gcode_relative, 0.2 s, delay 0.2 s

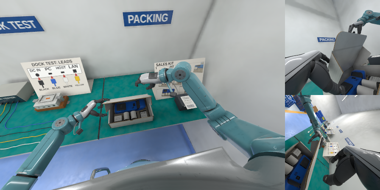R 480 -90 278, 40 21 -89, 24 92 32, 29, tips 15 16 124, 15 77 126, 7 43 74. L 473 141 148, 21 -75 -63, -71 33 -63, 54, tips 15 -1 124, 15 -96 125, 7 -43 74. Base. Head -12 50. Camera 114 -16 657, 63 -13 -77, -20 -98 0

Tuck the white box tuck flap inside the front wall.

T1 G91 G1 X-9.1 Y46.1 Z6.6 A-6.6 B-1.9 C3.8 S28.9
T2 G91 G1 X-0.8 Y-2.7 Z0.2 A-2.8 B1.3 C3.3 S48.9
T2 M100 (index) 0.2 1.0 0.2
